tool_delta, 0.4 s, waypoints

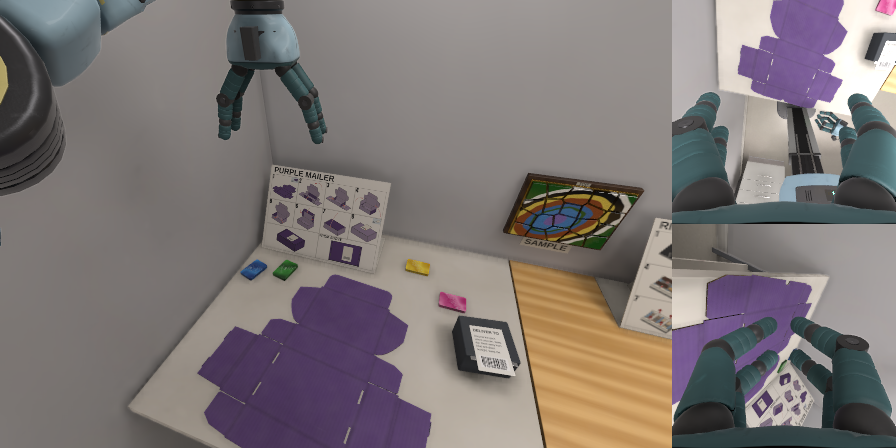R 62 598 116, -77 54 35, -60 -79 -10, 11, tips 19 -14 131, 19 14 131, -19 14 131, -19 -14 131. L -89 145 417, 0 100 0, 99 0 -11, 112, tips 19 66 131, 19 -66 131, -19 -66 131, -19 66 131. Base. Head 6 37. Camera 1543, 0 61 79, 100 0 0

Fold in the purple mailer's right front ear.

R508455496524506534499t500500500r500500500 L500500500500500500500 B500500500
